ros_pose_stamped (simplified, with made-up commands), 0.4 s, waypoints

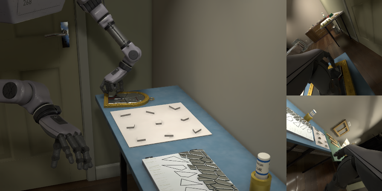R 331 -242 971, 25 -33 -91, 96 -1 27, 96, tips 15 -12 123, 26 105 124, 5 106 125, -16 106 122, -40 102 103. L -12 547 821, -2 1 -100, 68 74 0, 21, tips 15 -22 109, 23 -70 110, 5 -44 63, -12 -42 56, -28 -40 51. Base. Camera 906 -954 1539, -41 83 -38, 90 45 -1
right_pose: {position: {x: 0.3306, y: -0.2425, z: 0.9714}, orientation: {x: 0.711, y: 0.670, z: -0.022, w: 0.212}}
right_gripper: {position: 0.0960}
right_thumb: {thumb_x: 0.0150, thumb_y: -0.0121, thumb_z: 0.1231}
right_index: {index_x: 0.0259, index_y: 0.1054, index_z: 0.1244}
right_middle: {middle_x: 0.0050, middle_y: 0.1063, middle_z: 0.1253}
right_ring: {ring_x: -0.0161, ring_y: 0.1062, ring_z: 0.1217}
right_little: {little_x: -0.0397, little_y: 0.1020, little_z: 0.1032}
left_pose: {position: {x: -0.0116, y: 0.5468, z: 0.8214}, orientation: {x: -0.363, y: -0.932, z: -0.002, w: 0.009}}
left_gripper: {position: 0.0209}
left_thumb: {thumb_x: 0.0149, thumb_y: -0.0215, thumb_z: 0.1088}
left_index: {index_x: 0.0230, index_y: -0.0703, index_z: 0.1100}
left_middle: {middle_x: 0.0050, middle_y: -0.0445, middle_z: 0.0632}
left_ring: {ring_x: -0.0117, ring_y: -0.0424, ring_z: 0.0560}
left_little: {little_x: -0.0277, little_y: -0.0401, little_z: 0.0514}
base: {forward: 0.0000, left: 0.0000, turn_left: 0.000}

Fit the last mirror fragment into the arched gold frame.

right_pose: {position: {x: 0.3307, y: -0.2431, z: 0.9715}, orientation: {x: 0.711, y: 0.670, z: -0.022, w: 0.212}}
left_pose: {position: {x: -0.0121, y: 0.5457, z: 0.8134}, orientation: {x: -0.363, y: -0.932, z: -0.010, w: 0.019}}
left_gripper: {position: 0.0057}
left_thumb: {thumb_x: 0.0179, thumb_y: -0.0393, thumb_z: 0.1019}
left_index: {index_x: 0.0220, index_y: -0.0532, index_z: 0.1018}
left_middle: {middle_x: 0.0050, middle_y: -0.0445, middle_z: 0.0631}
left_ring: {ring_x: -0.0116, ring_y: -0.0424, ring_z: 0.0559}
left_little: {little_x: -0.0275, little_y: -0.0401, little_z: 0.0513}
base: {forward: 0.0001, left: 0.0000, turn_left: 0.000}
